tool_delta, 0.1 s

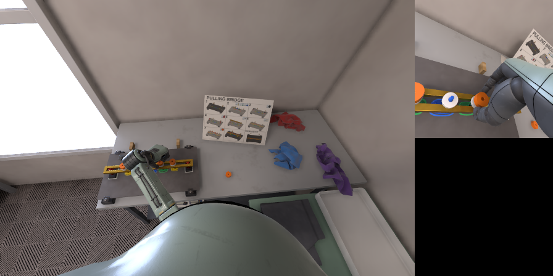R -258 816 459, 1 100 0, 35 0 94, 22, tips 20 28 148, 20 85 149, 8 52 88, -13 48 79. Base. Head 10 53. Camera 948, 0 80 61, 100 0 0

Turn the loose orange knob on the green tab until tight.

R500501501500501467501t500500500i500499500m500500500r500500500 B500500500 E499500
